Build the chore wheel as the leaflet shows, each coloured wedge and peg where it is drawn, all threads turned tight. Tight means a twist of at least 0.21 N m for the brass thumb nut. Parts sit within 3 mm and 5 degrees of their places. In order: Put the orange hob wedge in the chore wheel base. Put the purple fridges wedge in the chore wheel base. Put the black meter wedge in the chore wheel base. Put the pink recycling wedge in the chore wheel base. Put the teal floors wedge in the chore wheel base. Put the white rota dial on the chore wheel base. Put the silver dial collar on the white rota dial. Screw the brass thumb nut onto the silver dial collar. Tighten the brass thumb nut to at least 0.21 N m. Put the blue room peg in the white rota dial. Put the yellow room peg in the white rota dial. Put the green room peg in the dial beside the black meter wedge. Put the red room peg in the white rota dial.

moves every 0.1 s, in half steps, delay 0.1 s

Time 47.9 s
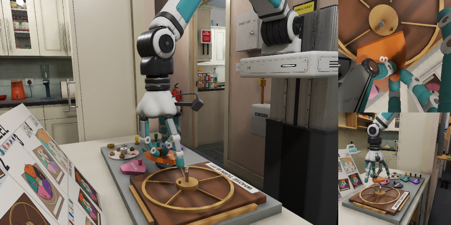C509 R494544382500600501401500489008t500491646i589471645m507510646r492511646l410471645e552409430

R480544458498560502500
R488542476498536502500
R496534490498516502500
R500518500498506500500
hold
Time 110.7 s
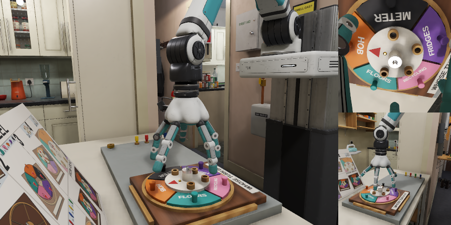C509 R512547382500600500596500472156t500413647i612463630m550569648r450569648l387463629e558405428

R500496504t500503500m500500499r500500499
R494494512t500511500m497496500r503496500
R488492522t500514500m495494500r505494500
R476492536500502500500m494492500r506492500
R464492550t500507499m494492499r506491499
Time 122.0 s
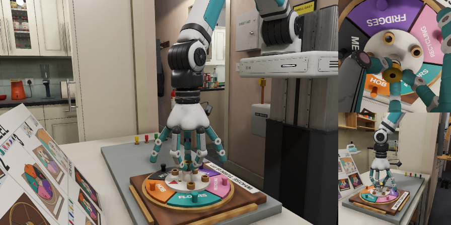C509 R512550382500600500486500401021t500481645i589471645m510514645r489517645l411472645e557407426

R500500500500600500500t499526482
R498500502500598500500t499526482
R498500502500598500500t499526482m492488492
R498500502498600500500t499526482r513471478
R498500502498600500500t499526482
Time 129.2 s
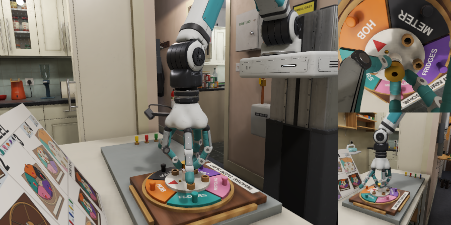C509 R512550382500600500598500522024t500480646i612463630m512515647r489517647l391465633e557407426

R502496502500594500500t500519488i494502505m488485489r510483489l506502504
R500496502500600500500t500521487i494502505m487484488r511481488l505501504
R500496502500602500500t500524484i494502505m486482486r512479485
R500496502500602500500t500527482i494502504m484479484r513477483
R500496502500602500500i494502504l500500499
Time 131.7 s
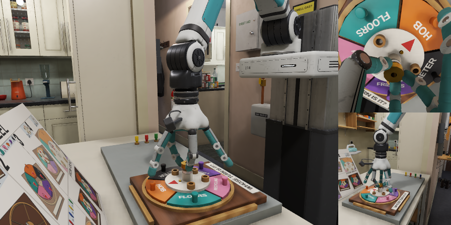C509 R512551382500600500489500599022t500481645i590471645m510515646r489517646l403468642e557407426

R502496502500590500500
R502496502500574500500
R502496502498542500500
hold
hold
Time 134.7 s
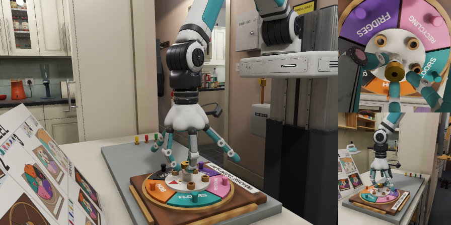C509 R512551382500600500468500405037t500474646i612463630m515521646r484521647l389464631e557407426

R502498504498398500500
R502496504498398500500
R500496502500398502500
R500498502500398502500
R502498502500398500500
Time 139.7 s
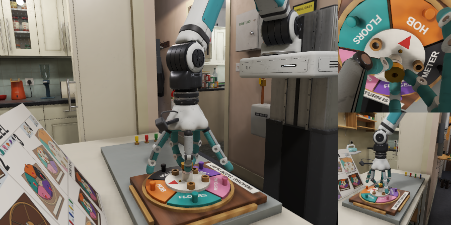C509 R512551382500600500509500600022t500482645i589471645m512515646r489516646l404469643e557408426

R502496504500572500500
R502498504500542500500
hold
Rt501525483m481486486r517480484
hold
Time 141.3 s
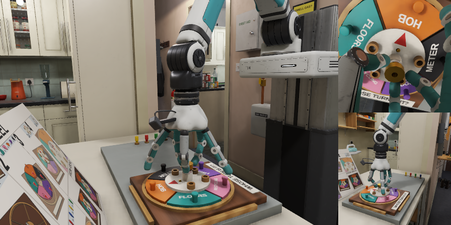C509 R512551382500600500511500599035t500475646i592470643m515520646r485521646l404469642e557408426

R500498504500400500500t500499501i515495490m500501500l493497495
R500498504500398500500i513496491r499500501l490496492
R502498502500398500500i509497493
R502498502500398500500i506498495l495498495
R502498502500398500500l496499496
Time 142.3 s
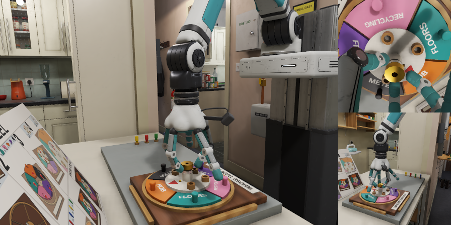C509 R512551382500600500403500474037t500474647i612464629m515521646r484522647l387464629e557407426

R502498502500398500500
R502498502500398500500
R500498502500398500500
R500498502500398500500
R500498502500400500500
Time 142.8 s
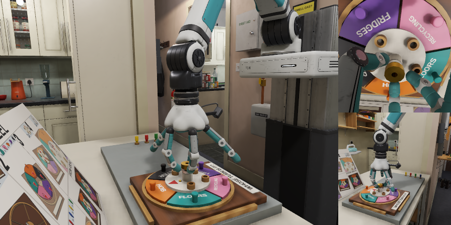C509 R512551382500600500468500405037t500474647i612464629m515521646r484522647l387464629e557408426

R502498504500400500500
R502498504500398500500
R502498502498398500500
R500498502498398500500
R500498502500398502500
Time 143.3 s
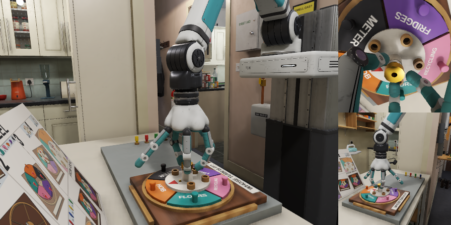C509 R512551382500600500560499420037t500474647i612464629m515521646r484522647l387464629e557408426

R502498502500398502500
R502498502500398500500
R500496504500398500500
R500498504500400500500
R502498502500412500500
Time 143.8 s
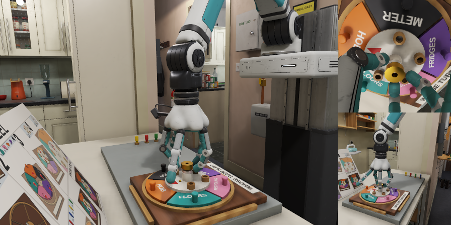C509 R512551382500600500600500506037t500474647i612464629m515521646r484522647l387464629e557408426

R502498502500428500500
R502498502500458500500
R500498502498486500500
hold
hold
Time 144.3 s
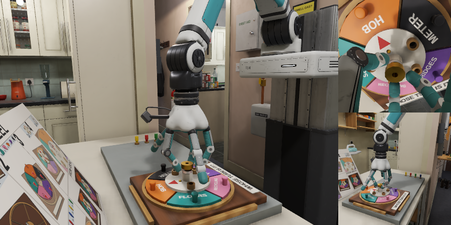C509 R512551382500600500588500548037t500474647i612464629m515521646r484522647l387464629e557408426

R502496504500504500500t500502500m499499501r502498500
R502496504500506500500t500505500m497497501r504495500
R502496502500506500500t500505500m497496500
R500498502500508500500t500505500m496495500r504495500
R500498502500514500500t500505500m496495499r503496499
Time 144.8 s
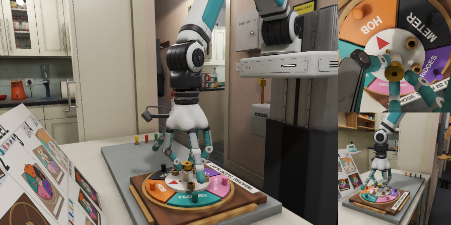C509 R512551382500600500590500544028t500478647i612464629m513518647r487518647l387464629e557407426

R500498502500522500500t500510495i498501502m494492496r506491495l502500502
R500498502500538500500t500518488i495501504m490486490r511484489l505501505
R502498502500558500500t500516489i494502505m490488491r509485490l506502505
R502496502500580500500t500515491i494502505m491489492l506502505
R500496504500594502500t500518489i494502505m488487490r510484489l506502505
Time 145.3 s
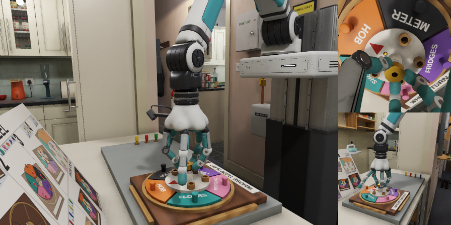C509 R512551382500600500600500507023t500481646i608465633m512515646r489516646l392465634e557408426

R500496504500600502500t500523485i494502505m485484487r513481486l506502505
R500496502500602500500t500525483i494502504m484482485r514479484l506502505
R500496502500604500500i494502504l506502504
R500496504500604500500t500525483i493502504l503501502
R502496504500602500500i493502504m484482484r514479484
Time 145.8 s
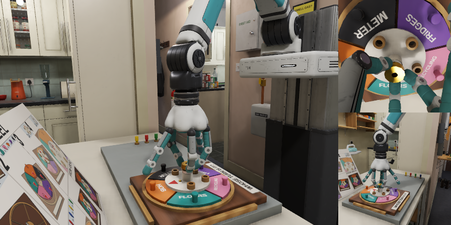C509 R512551382500600500562500422022t500481645i599468639m512515646r489516646l400468640e557408426

R502496502500602500500t500525483i493502504m483482484l503501502
R502494502500602500500i494502503
R500494504500602500500t500526482i495502503r515478483
R500496504500602500500
R502496504500602500500
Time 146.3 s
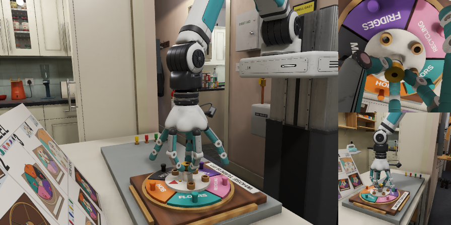C509 R512551382500600500470500405022t500481645i591471644m512515646r489516646l404469642e557408426

R502494504500602500500
R502496502500602500500
R502496502500602500500
R502494504500602500500
R502496504498602500500
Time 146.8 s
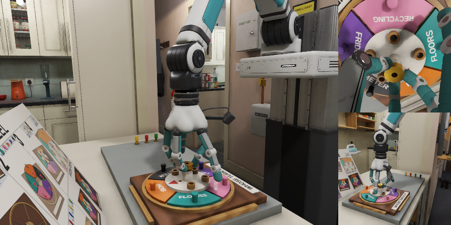C509 R512551382500600500404500471022t500481645i589471645m512515646r489516646l404469642e557408426

R502496502498602500500
R502494502500604500500
R502496502500604500500
R502496502500602500500m482482484
R502494502500602500500
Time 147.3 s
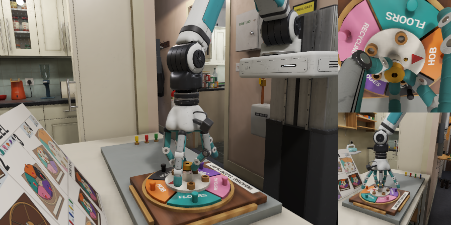C509 R512551382500600500423500564022t500481645i589471645m512515646r489516646l404469642e557408426

R500496502500602500500
R500496502498602500500
R502494502498602500500
R502496502500600500500
R502496502500590500500
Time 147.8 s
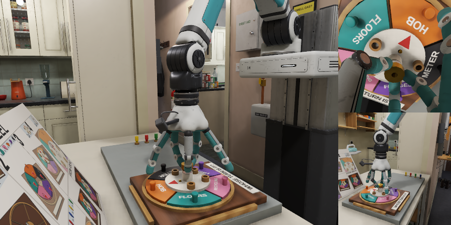C509 R512551382500600500510500600022t500481645i589471645m511515646r488516646l404469642e557408426

R502496502500572500500
R500496502500542500500
hold
Rt500524484i499500500m483484485r515480484
Rt500518489i498500500m486488489r512484488l501500500
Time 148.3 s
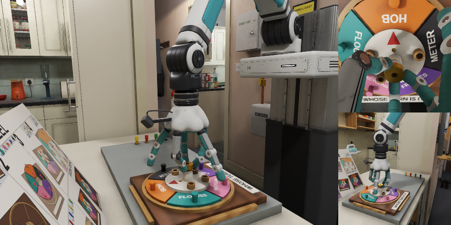C509 R512551382500600500552499586022t500481645i589471645m511515646r488516646l404469642e557408426

Rt500518490i499500500r512484489
hold
R502494502i501500500l502501501
Rl503501502
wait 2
Rt500513493m490491493r509487492l502501501
Rt500495502i499500500m501507502r498504501l503501500
Rt500462508i498501501m519530508r484522507l504501502
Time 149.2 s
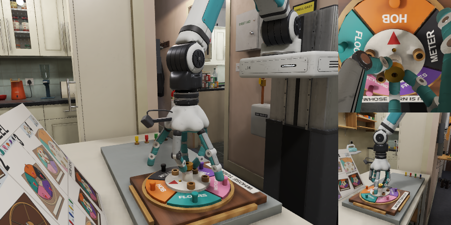C509 R512551382500600500551500586023t500481646i589471645m511516646r488516646l409470645e557408426

Rt500438504i497501501m534548504r466546504l505501501
Rt500440499m537547500r466547501
Rt500467495m526531495r475534496l503501501
Rt500484495m514517494r485520493
Rt500492497m506508496
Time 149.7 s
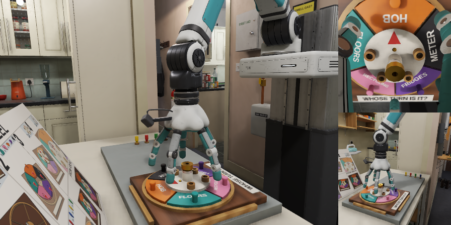C509 R512551382500600500551500586149t500416649i586472646m549567650r453565650l414472646e557408426

Rr496506497
R500498502498492500500t500508499i497501500m500500499r500500499l503501500
R500496502498472500500t500515500i494502500m497496500r503496500l506502500
R500496504500448500500t500513500i491503500m495493500r505493500l509503500
R502498504500422500500t500508500i490503500m494492500r506492500l510503500
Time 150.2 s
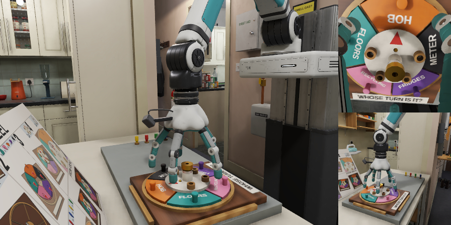C509 R512551382500600500538500593150t500421647i581474647m550569647r450569647l419473647e557407426

R502498502500404500500t500505500i490503500m494492500r507491500l510504500
R502498502500400502500i490503500m494492500r507491500l510504500
R500498502500400500500t500503500i489503500m494492500r506491500l510504500
R500498502500398500500t500504500i489504500m494492500r506491500l510503500
R500498502498398500500t500505500i489504500m494492500r506491500l511503500
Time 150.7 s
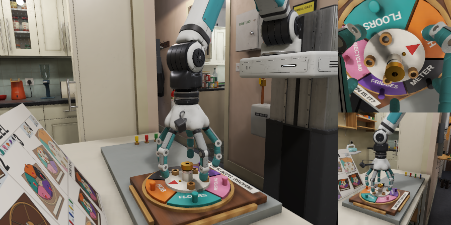C509 R512551382500600500450500587124t500429647i565478647m541557647r459556647l434479647e557407426

R502498504500400500500t500507500i489504500m494492500r507491500l511503500
R502496504500400500500t500507500i489504500m494491500r507491500l511503500
R502498502500398500500t500508500i489504500m494491500r507491500l511504500
R500498502500398500500t500508500i489504500m493491500r507491500l511504500
R500498502500400500500t500508500i488503500m493491500r507490500l511504500
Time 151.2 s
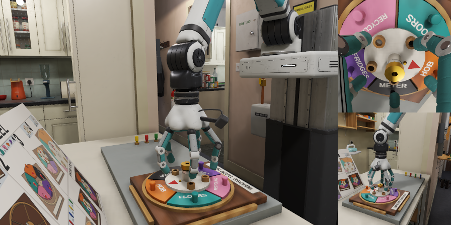C509 R512551382500600500400500507097t500439647i550484647m533545647r469543647l450484647e557407426

R500498502500400500500t500508500i488503500m493491500r507490500l511504500
R502498502500398500500t500510500i489503500m493490500r507490500l511504500
R502498502500398500500t500511500i495502500m493491500r503495500l506502500
R502498504500400500500t500511500i496502500m496495500r503496500l505501500
R500498504500400500500t500511500m498496500
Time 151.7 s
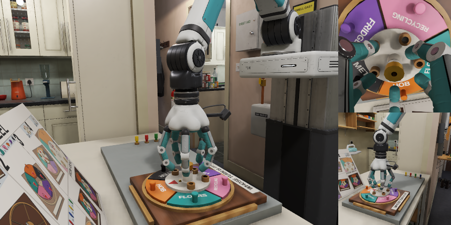C509 R512551382500600500438500422066t500454647i536488647m523532647r477531647l463489647e557407426

R500496502500398500500t500507500
R500496502500398500500t500502499i498500499m499498499r501499499l502501499
R502498502500400500500t500503500i500499500l501500500
R502498502500400500500t500502500i500499500
R502498502500398500500i501500500m500501500
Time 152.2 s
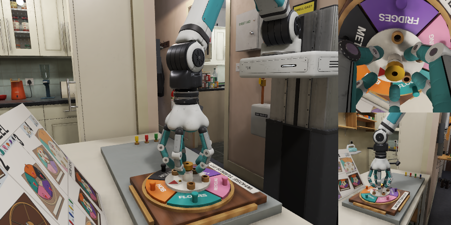C509 R512551382500600500529500404056t500462647i533489646m521528646r479528646l466489647e557407426

R500498502498398500500
R500498504498398500500
R502498504500400500500
R502498502500400502500
R500498502500404502500
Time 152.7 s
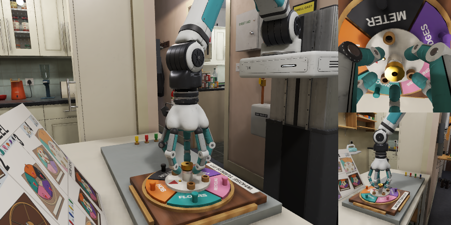C509 R512551382500600500595500470056t500464647i534489646m521529646r479528646l466489647e557407426

R500498502500414500500
R502498502500436500500
R502498504500468500500
hold
hold
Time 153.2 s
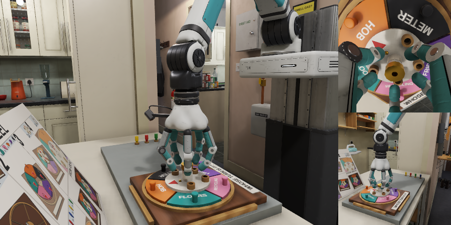C509 R512551382500600500596500527056t500464647i534489646m521529646r479528646l466489647e557407426

hold
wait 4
R502500502500502500500t500504499i498501500m499498500r501499500l503502499
R502500502500506500500t500507499i494502500m497495500r503496500l507503499
R500498502498506500500t500510500i491503500m495492500r505493501l510503500
R500498504498506500500t500511500i489503500m493491500r506491500l511503500
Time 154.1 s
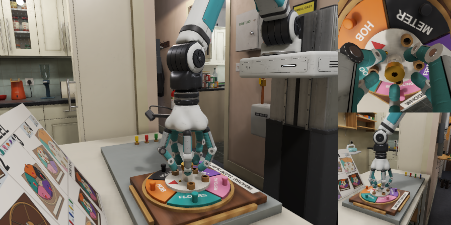C509 R512551382500600500597500524049t500468646i531490647m519527647r481527646l470490646e557408426

R502498504500508500500t500511500i489504500m493490500r507491500l511503500
R502498502500508500500t500506500i489503500m493491500r507491500l505502500
R500498502500512500500t500505500i495502500m497496500r503496500l505502500
R500498502500520500500t500499500i499500500m497496500r503496500l501500500
R502498502500540500500t500505497i493502496m496494496r504495496l508502496
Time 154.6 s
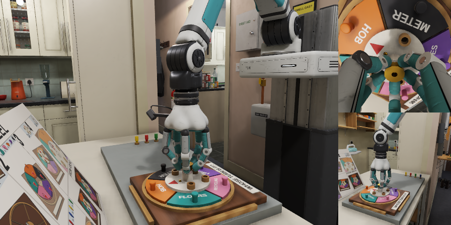C509 R512551382500600500599500514026t500479647i520493648m512517647r488517647l479494647e557408426

R502498502500558500500t500509495i487504493m492490493r507490493l513503493
R500498502500572500500t500510495i486505492m491490492r507490492l514503492
R500498502500580500500i487505493r506491494
R500496504500582500500i487505493r506490494l514502493
R500496504500582500500t500510495i485505492m490489492r507488493l516502492
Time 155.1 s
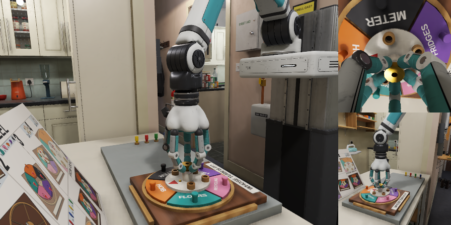C509 R512551382500600500589500454023t500480646i519494646m512515646r489516646l481495646e557408426

R500496502500582500500t500511495i483505491m489487491r509487492l518503491
R502496502500584500500t500512494i482505490m489487490r510486491l519503490
R502496502500584500500
R500496502500582500500i483504490l519502490
R500496504500582500500
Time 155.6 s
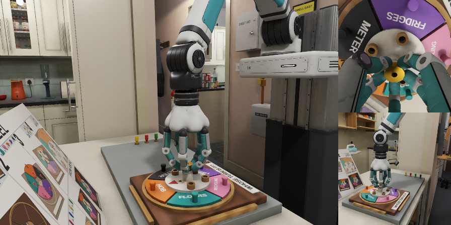C509 R512551382500600500529500404023t500481646i519494646m512515646r489515646l481494646e557408426

R502496504498584500500
R502496504498584500500
R502496504500582500500
R502496504500582500500
R502496504500584500500
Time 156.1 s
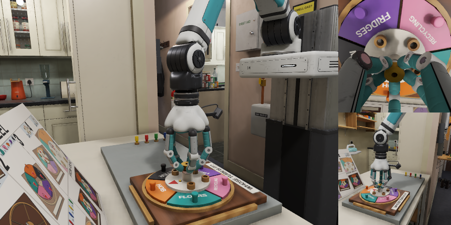C509 R512551382500600500452500412023t500481646i519494646m512515646r488515646l481494646e557408426

R502496504500584500500
R502496502500580500500
R502496502500572500500
R502496504498560500500
R502496504498534500500t500510495i485502492m490490492r508489493l517500491
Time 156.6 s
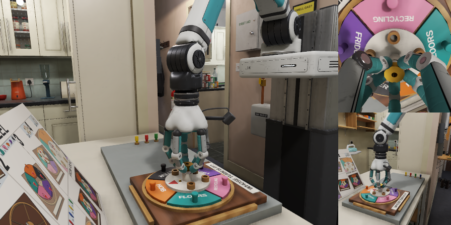C509 R512551382500600500406500467023t500481646i519494646m512515646r488515646l481494646e557408426

Rt500509495i487502493m491491493r507491494l515499492
Rt500510495i485502492m489490492r508489493l517500491
R502496502500500500500t500511494i483503491m488488491r509488492l518501490
Rt500512494i482503490r510487491l519501490
hold
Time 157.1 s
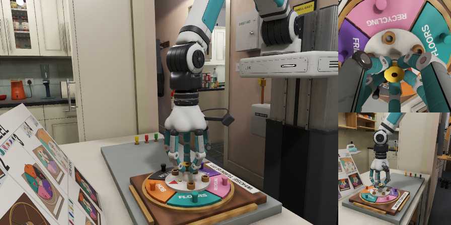C509 R512551382500600500403500477023t500481646i519494646m511515646r489516646l481494646e557408426

Rt500515492i478504487m486484488r512484488l523502487
R502496502500504500500t500523485i468508477m480475477r519475478l533506476
R502496502500510500500t500526483i465509473m478472473r521472474l537507472
R502496504500522500500
R502496504500536500500t500526482i465508472m478473473l537507471
R502496502500550500500
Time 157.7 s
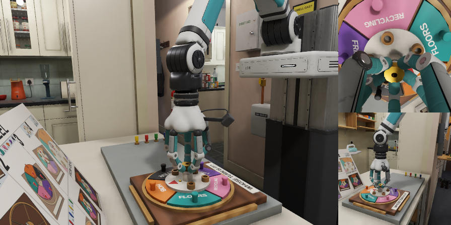C509 R512552382500600500401500485021t500481646i518495646m511515646r489515645l482494646e557408426

R502496502500562500500
R502496502498568500500
R502496502498566500500i464508472m477472472r522472473l538506470
R502494502500558500500
R502494502500548500500
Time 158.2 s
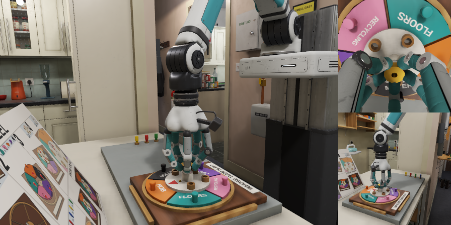C509 R512552382500600500408501540021t500481645i518495646m511514645r489515645l481494646e556408426

R502496502500528502500
R502494502500510502500
hold
Rt500527482i463508471m475473472l538505470
R500496502500504500500
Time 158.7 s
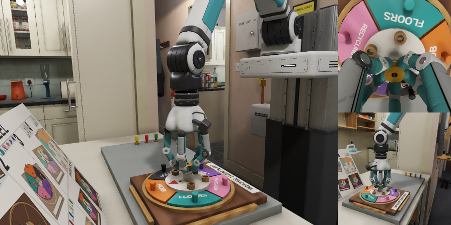C509 R512552382500600500420500559021t500481645i518494646m512514645r490515645l482495646e557408426

R500496502500514500500
R502494502500528500500
R502494502498538500500
R502496502498544500500m475474473l539504470
R500494502500544500500
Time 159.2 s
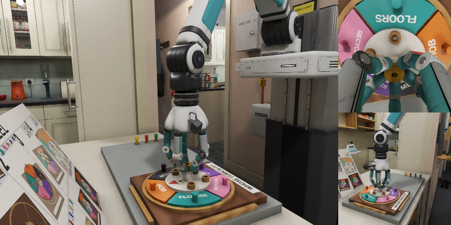C509 R512552382500600500435500576021t500481646i518494646m512514645r490515645l481495646e556408426

R500494502500536500500
R500496502500520500500i464509472r520472474l539503470
hold
Rt500526482i465511472m472476473r518471474
R500494502500502502500
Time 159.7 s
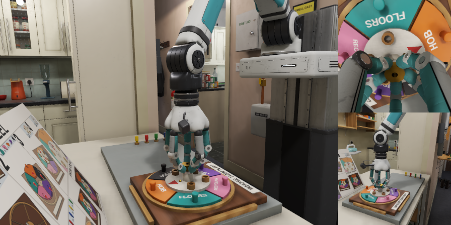C509 R512552382500600500452500588021t500481646i518493646m513513646r491516645l482493646e556408426

Rt500526482r518470474l532514473
Rl528520475
Ri465509472l528521475
hold
R500496504500504500500i465509473m474474472r518469473l528522475
R500496504500516500500
R502494504500528500500l527524475
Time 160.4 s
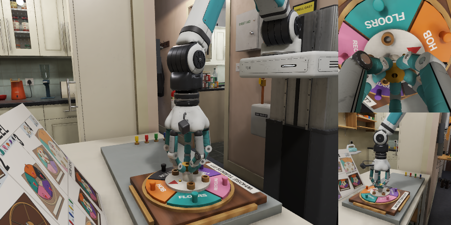C509 R512552382500600500453500588021t500482645i518494646m512514646r490516646l487487644e557408426

R502496502498538500500
R502496502498538500500
R500496504500524500500t501524483i467511473m471475471r514466472
Rt501524484i468512474m469476471r513464471l530519474
Rt501524484r512463472l530518474
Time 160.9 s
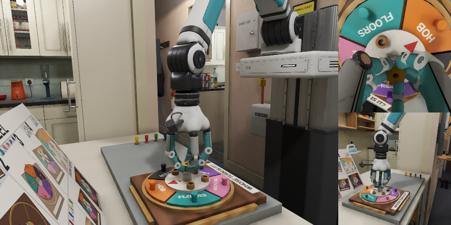C509 R512552382500600500478500598023t500482645i516491645m516512646r494519645l485492645e557408426

Rt501525483i469513474m468477470r511463471l530518473
R500496504500504500500t501524483i469514474
R500496504500516500500t501524484i469514475r510462472
R502496506498528500500t502524484i470514475m468477470r510462471
R504496506498536500500t502524484i471515476m468477470r510460470l533517472
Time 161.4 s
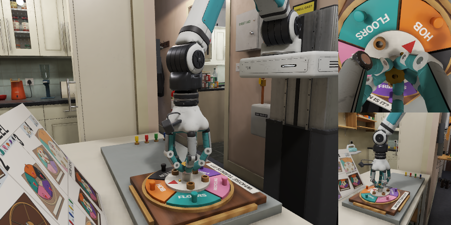C509 R511552382500600500486500599022t500483644i514491645m515512645r493520646l482493645e556408426

R504496506500536500500t502523484i473516476m467479470l535515471
R506496506502522500500t502523485i475518478m466480471r508459470l536512472
R506496506500508500500t502522485i477519479m466482472r506458470l537509472
Rt502521486i479520480m465483472r505457470l537507472
Rt502521486m465484473r504457470l537507473
